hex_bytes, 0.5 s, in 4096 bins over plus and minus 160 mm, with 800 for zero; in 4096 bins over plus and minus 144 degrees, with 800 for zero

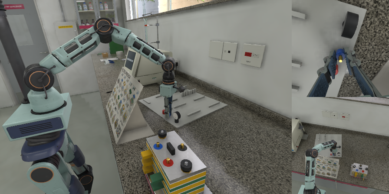R 98 464 797, -1 100 0, -49 0 -87, 21. Base. Camera 498, -3 41 91, 100 7 0

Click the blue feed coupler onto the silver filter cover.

802804636800800800EDD800800800
